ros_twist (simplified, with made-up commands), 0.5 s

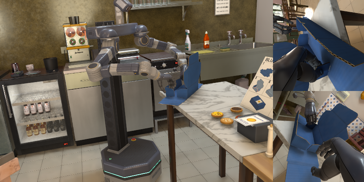R 493 -212 910, 14 29 -95, 34 89 32, 39, tips 15 22 124, 21 75 126, 4 76 125, -12 75 121, -28 77 109. L 527 115 864, 69 1 -72, 12 98 13, 0, tips 15 -41 124, 21 -54 126, 5 -51 123, -12 -48 120, -27 -50 109. Base. Camera 1130 -1536 1335, -53 80 -28, 85 53 -8

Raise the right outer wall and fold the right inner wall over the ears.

right_twist: {linear: {x: 0.030, y: -0.090, z: -0.125}, angular: {x: 0.65, y: -0.25, z: -0.23}}
right_gripper: {position: 0.034}
right_thumb: {thumb_x: 0.001, thumb_y: -0.011, thumb_z: 0.001}
right_index: {index_x: 0.000, index_y: -0.002, index_z: 0.002}
right_middle: {middle_x: -0.001, middle_y: -0.006, middle_z: 0.001}
right_ring: {ring_x: 0.000, ring_y: -0.003, ring_z: 0.000}
right_little: {little_x: 0.000, little_y: -0.006, little_z: 0.000}
left_twist: {linear: {x: 0.000, y: 0.000, z: 0.000}, angular: {x: 0.00, y: 0.00, z: 0.00}}
left_gripper: {position: 0.000}
left_thumb: {thumb_x: 0.000, thumb_y: 0.000, thumb_z: 0.000}
left_index: {index_x: -0.002, index_y: 0.002, index_z: -0.004}
left_middle: {middle_x: 0.000, middle_y: 0.000, middle_z: 0.000}
left_ring: {ring_x: -0.001, ring_y: -0.003, ring_z: 0.002}
left_little: {little_x: 0.000, little_y: 0.000, little_z: 0.000}
cmd_vel: {linear: {x: 0.000, y: 0.000}, angular: {z: 0.000}}
